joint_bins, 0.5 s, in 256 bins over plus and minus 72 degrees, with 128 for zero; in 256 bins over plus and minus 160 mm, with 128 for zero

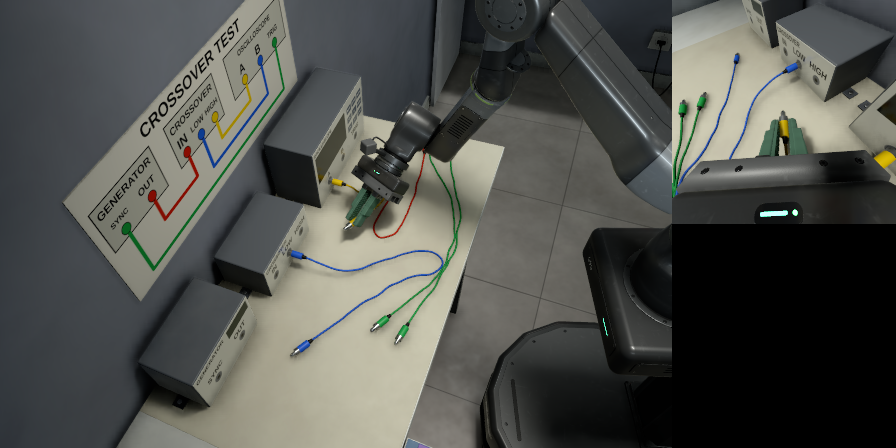R joints 36 65 90 -103 -53 -145, 616 -178 56, 53 57 -63, 70 -71 -5, 12. Torso joints 512. Camera 522 497 938, 12 -59 -80, -99 -8 -9

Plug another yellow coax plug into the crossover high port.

114 123 141 178 144 124 0 128
